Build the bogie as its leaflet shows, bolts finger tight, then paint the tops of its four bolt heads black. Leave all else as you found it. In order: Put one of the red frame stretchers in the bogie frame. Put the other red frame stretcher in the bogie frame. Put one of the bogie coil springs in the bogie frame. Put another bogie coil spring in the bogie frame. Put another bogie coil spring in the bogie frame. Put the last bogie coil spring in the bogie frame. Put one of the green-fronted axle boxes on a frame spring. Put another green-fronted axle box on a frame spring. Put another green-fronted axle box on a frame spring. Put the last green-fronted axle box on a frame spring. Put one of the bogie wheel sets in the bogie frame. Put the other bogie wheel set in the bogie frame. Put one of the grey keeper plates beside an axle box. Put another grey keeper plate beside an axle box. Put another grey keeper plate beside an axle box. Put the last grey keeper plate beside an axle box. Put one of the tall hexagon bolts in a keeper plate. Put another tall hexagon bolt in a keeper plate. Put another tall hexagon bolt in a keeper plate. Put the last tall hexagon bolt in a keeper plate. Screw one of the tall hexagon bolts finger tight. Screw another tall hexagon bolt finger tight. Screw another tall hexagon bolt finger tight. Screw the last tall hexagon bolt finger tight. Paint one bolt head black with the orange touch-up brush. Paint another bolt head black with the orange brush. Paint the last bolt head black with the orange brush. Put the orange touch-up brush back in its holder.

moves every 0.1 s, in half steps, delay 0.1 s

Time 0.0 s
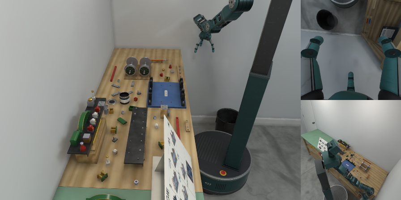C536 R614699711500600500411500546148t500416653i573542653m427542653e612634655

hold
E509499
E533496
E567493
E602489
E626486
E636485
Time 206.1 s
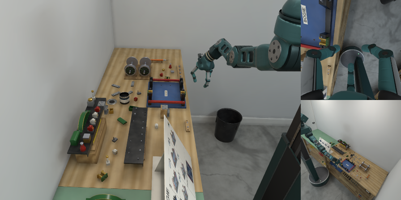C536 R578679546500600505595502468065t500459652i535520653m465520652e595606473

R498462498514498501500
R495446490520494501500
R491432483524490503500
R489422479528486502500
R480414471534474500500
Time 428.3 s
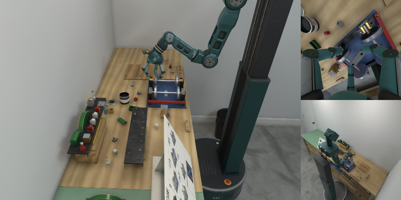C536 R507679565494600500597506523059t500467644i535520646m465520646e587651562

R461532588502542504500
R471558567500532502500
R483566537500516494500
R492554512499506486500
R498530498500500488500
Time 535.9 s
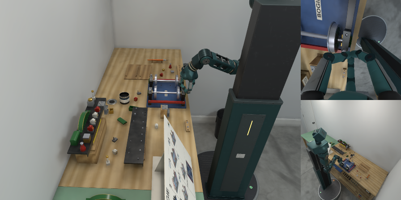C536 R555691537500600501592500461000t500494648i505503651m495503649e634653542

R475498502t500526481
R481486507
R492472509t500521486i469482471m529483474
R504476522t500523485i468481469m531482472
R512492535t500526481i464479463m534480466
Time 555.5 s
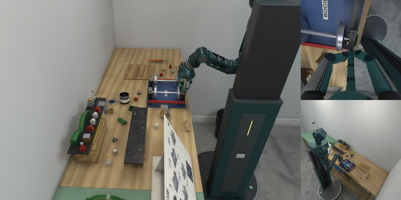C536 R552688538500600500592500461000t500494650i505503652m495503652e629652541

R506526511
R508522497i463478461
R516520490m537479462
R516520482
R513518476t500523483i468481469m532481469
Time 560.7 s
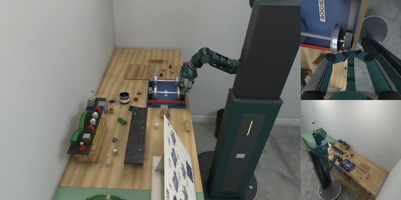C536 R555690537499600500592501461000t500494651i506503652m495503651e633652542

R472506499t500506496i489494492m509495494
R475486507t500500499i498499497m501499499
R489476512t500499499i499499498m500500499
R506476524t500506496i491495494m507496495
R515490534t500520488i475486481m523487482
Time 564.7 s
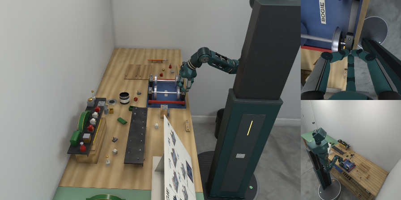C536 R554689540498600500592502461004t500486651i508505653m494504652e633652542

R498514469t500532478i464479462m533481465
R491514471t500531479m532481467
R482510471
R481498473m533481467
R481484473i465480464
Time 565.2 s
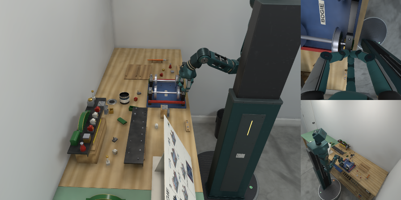C536 R553690540499600502592501460000t500487650i505503651m495503649e631652541

R480476483t500524486i473484476m525485478
R480470493t500509496i492496493m507496494
R481470494t500497501i508505501m493504501
Rt500491504i509505502m491505503
Rt500493503m492505503
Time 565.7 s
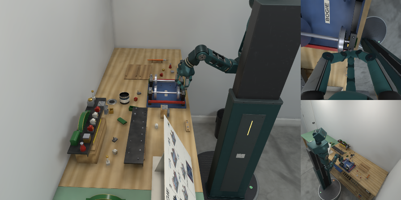C536 R551685539500600500592500462003t500488650i508505651m492504650e628652541

hold
R500500506
hold
R500500497t500503500i497498500m502499500
R498506496t500505500i495497500m504497500
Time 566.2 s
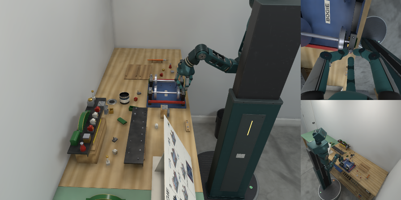C536 R551685540500600500592500461016t500483652i514508653m486508652e628652541

R498510499500502500500t500505500
R500508500t500505500i495497500m505497500
R500504500t500505500i495497500m505497500
R500510500t500505500i495497500m505497500
R500520500t500505500m505497500
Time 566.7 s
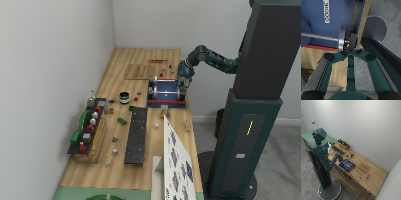C536 R551687539500600500592500461001t500491653i507504653m492505653e628652541

R501528498t500504498i493496496m506497497
R501532498500502500500t500505497i493496496m507496496
R498534499498514499500t500505497i493496497
R498532499500528497500
R497530497500536497500t500505498
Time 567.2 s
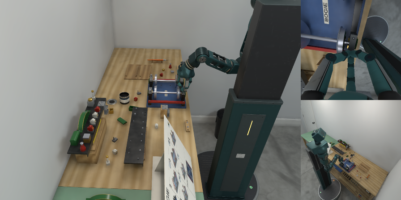C536 R551689540498600500591501458000t500492653i506503652m493504653e628652541

R497530497500538497500t500517491i480488488m521488486
R498530499498538496500t500528481i467481472m534480470
R498530499500538497500t500534474i461478461m540477459
R498530499500538497500
R500528500500538497500i462478462
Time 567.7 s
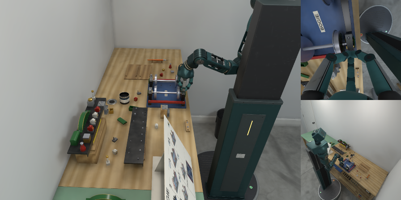C536 R551689539499600500573501431000t500494652i504503651m494503652e625652540

R500528500500538497500t500532475
R500528500500538497500
R500528500498538496500
R502524501498536496500
R502506501500524494500
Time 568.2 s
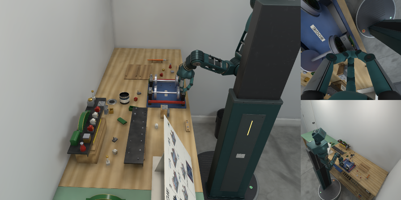C536 R550689539498600500547501412000t500494652i504503650m494503652e620651538

R503486500501502496500t500532476i463478463m538478461
R503482500500458497500t500523483i471483475m529483473
R503488500500416500500t500505495i492495493m509495492
R504496501500394500500t500491500i508504500m493504499
R503498500499396502500t500490501i510506501m492505500
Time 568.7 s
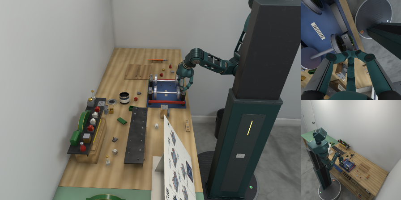C536 R550687539501600500562499422000t500493652i505503651m494504652e622652539

R499494502499434502500
R496492502499474502500
R497494500
R500498500500500500500
R503500500
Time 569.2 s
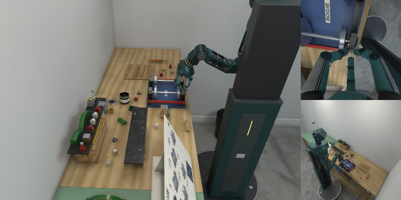C536 R550685539500600500592500461017t500483653i515508652m486508652e627652541

hold
hold
hold
hold
hold
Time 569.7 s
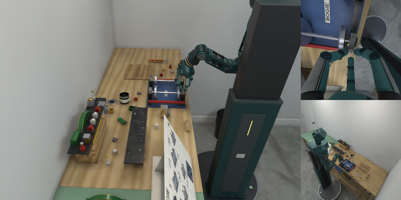C536 R551685539500600500592500461017t500483653i515509652m486508652e627652541

R502506501t500506500i496498500m504498500
R502510501502498501500
Rt500506500i496498500m504498500
R500504500t500506500i496497500m504498500
R500510500t500506500i496498500m504498500
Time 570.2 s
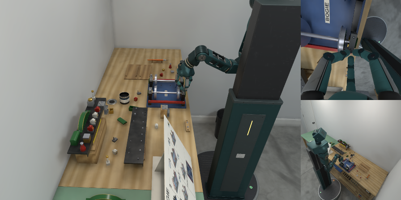C536 R551687539500600500592500461007t500490653i511506652m490506652e628652541

R500520500t500505500i496497500m504498500
R502528501i495497500m504497500
R500530500500502500500i495497500m505497500
R503530500498516499500t500514492i484491489m516491489
R500532500498528496500t500526483i470483475m530483474
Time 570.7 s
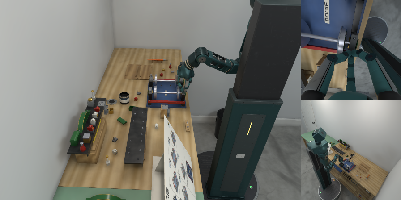C536 R551689539498600501592502460000t500494653i508505653m492505654e629652541

R500532500498536496500t500533473i462478460m538478459
R500530500500538497500t500532474i462478461m538478460
R501530498500538497500
R498530499500538497500
R498530499498538496500
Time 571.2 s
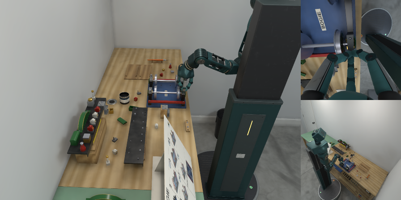C536 R551689540498600501576502434000t500495652i508505652m492504653e625652540

R498530499498540496500
R500530497500540497500
R500530497500538497500
R500530497500538497500
R498526499500536497500
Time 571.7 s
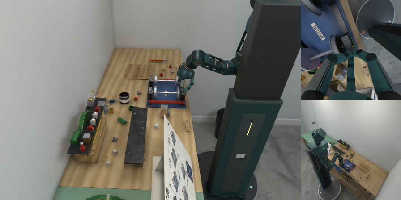C536 R551689540499600500551501414000t500495652i508505652m492504652e620651538

R500506497500526497500
R500488497498504496500t500532475i462478462m537478462
R498484499500460497500t500523483i471483474m529483474
R501484498499416502500t500504494i490494491m510494491
R501484498497392503500t500490499i505503499m495503499
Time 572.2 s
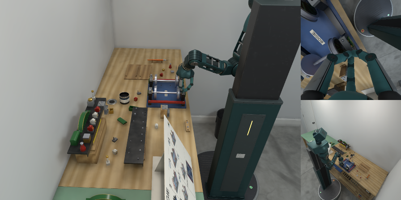C536 R551689540502600500548499412000t500495652i508504652m493504652e620651538

R503490500499396502500t500489501i508505501m492505501
R499494502500432503500t500491502
R496494502
R497494500500494500500
hold
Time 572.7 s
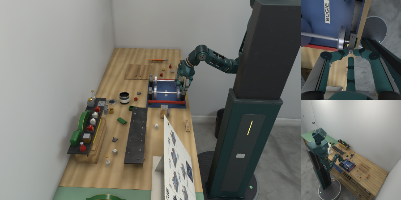C536 R550686539500600500592500461016t500484652i514508652m486508652e628652541

hold
R503500500500502500500
hold
hold
hold
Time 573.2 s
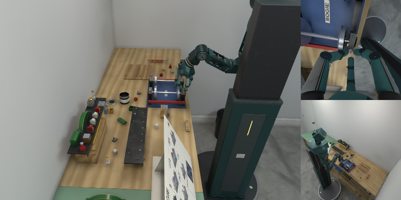C536 R551685539500600500592500461016t500484652i514508652m486508652e628652541

hold
R497482500
R489466501500502500500
R452472503500510500500
R414490504500518500500
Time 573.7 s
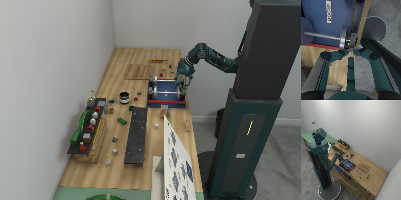C536 R549681539500600500592500460016t500484652i514508652m486508652e622652540

R390500505500522500500
R387500505500524500500
R390500505500524500500
R391498506500522503500
R393498507500522503500
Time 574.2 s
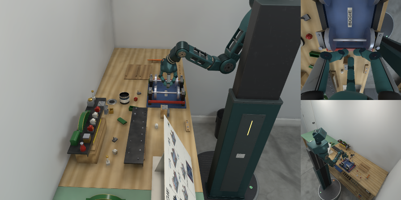C536 R524681541501600500583499444016t500484652i514508652m486508652e601645538

R397500506500522503500
R421508503500516500500
R452514500500508500500
R480512501
R497504500500502503500
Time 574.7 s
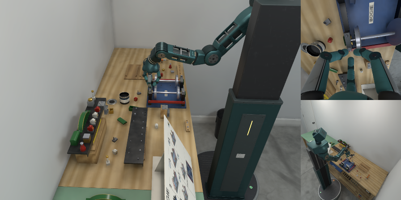C536 R502682542501600500574499432016t500483652i514508652m486508652e580633537

hold
hold
R499516489t500503500i498499500m502499500
R497528479t500505500i497498500m504498500
R500522482i496498500
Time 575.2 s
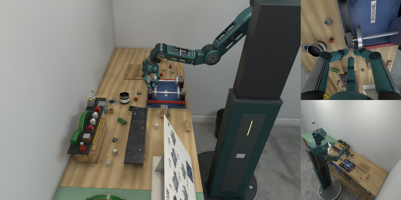C536 R502685541500600500573500432014t500485652i514508652m486508652e580633536

R501510493t500505500i496498500m504498500
R503516500t500505500i496498500m504498500
R500528500t500505500i496498500m504498500
R491524498t500504500i496498500m504498500
R486522495t500502501i495497500m505497500
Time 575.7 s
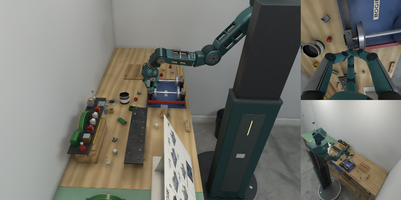C536 R501688539499600500573501432002t500494651i510506653m491505653e579632535

R477522502500498497500i494496499
R474520512t500505497i488493493m511494493
R480506525t500520487i473484479m527484479
R498500536t500531477i463478463m538478462
R519502533t500533475i462478460m540477459
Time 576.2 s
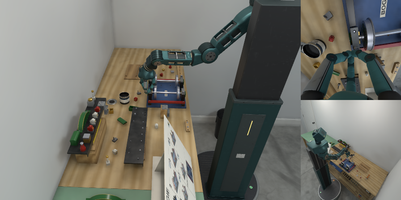C536 R497690539500600500574500432000t500494652i506503652m494504653e576629535

R529502525
R525492511
R515482495
R511480475t500528480i467481469m534481468
R516494463t500522485i474485477m527484476
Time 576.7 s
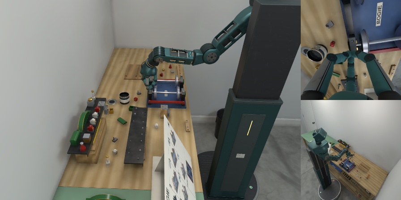C536 R500687544500600500573500432000t500495652i505503652m495503653e579632537

R511512472t500516490i481489485m520488484
R504526490t500509494i489493492m512493491
R491522498t500502498i497498498m504498497
R483522498t500513492i483490487m518489486
R475520502t500525483i469482472m532481471
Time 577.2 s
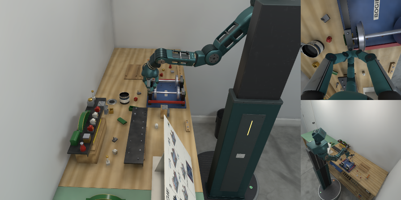C536 R502688539499600501574501432000t500495651i507504652m493504653e579632535

R473514513t500532476i463478462m538478460
R483504525m538478461
R502500534
R519502533t500532476
R527504524i464479463
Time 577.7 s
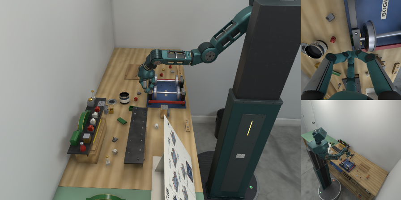C536 R497690541500600500574500432000t500494651i505503651m495503651e576629536

R522494511t500533476i463479463m538478461
R515480498t500527481i469482471m533481469
R513480476t500521486i474485479m527485478
R516492463t500515490i481489486m520489485
R511512472t500509495i489494493m512493492
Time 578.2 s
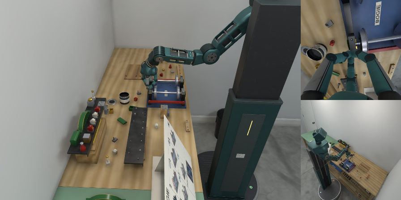C536 R501687541500600500574500432000t500494651i506503651m494503652e580633536

R502526489t500502498i498499498m503498498
R489524498t500501499i498499499m503498499
R481520497t500507496i490494494m511494493
R476518503t500519489i474485480m526485479
R473510513t500531477i464479464m537479462
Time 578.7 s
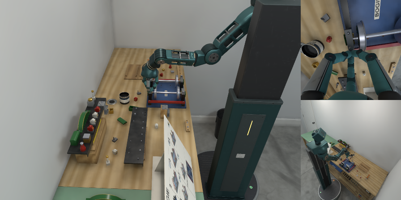C536 R500690538500600500574500432000t500493651i507504652m494504652e577630535

R483502525t500532476i463479462m538478460
R502500534m537478461
R518502531i464479463
R527504524
R522494511t500532476i464479463m538478461
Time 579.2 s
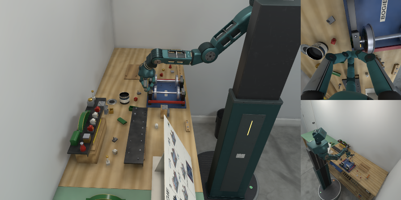C536 R497690542499600500574501432000t500494651i505503651m495503651e577630537

R515480498t500533476i463479463
R513480476t500527481i468482470m533481469
R516492463t500521486i474485478m527485477
R511512472t500515491i481489486m520489485
R501526490t500509495i489494493m512493492
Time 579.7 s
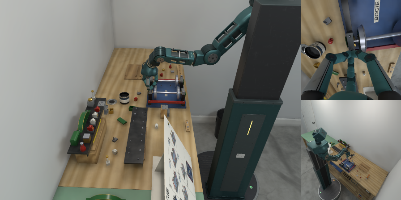C536 R502687539500600500574500432000t500494651i506503651m494503652e580633535

R489524498t500502499i498499499m503498498
R481520497t500506496i491495494m510494493
R476520503t500519488i475486480m526485479
R471508515t500531477i464479464m537479463
R485500524t500532476i463479462m538478461
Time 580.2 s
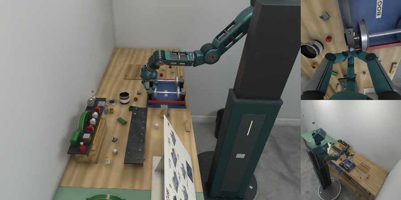C536 R500691538500600500574500432000t500494651i506504651m494504652e577630535

R504498532
R519500530t500532476i464479463
R526502525
R521494513
R518480500t500533476i463479463m538478461
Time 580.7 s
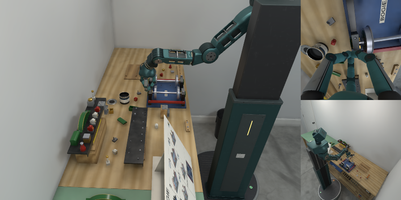C536 R499690544499600500574501432000t500494651i505503651m495503651e579632537

R514478478t500530478i466480466m536480465
R516492463t500524484i471483475m530483474
R509512471t500518488i478487482m523487481
R502528489t500512493i485492490m516491489
R490524499t500505497i494496496m508496495
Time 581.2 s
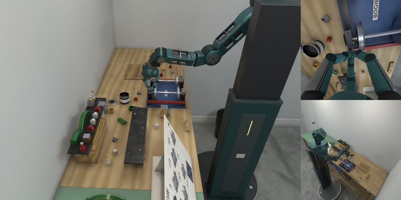C536 R502688539500600501574501432000t500494651i506503651m494503652e580632535

R483520498t500507497i491495495m510494494
R476520503t500519488i476486480m525485479
R473510513t500531477i464479464m537479462
R482502524t500532475i463479462m538478460
R501500533m537478461
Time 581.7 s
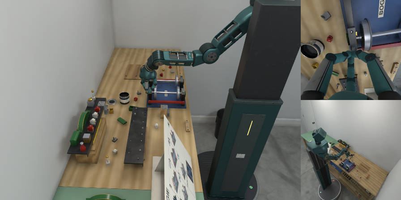C536 R497691539500600500574500432000t500494651i505503651m495503651e576629535

R518502531
R526502525t500532476
R521492513i464479464
R515478498t500533476m538478462
R513478476t500528481i468482471m533481470
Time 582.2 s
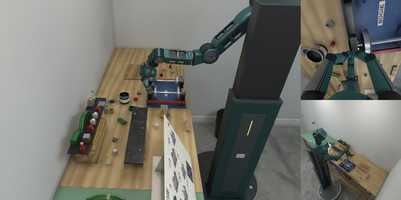C536 R499690544500600500574500432000t500494651i505503651m495503651e579632537

R516490463t500522486i474485479m527485478
R511498472t500515490i481489486m520489485
Rt500509494i489494493m512493492
Rt500502498i498499499m503498498
Rt500502498i499499499m503498498
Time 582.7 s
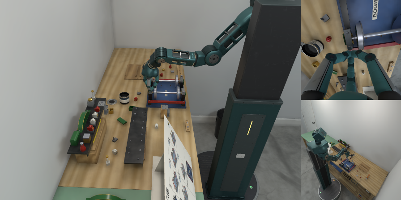C536 R502687539500600500574500432000t500493652i506503652m494504652e580633535

Rm503498498
hold
R501508498t500503499
R500522500
R493526499
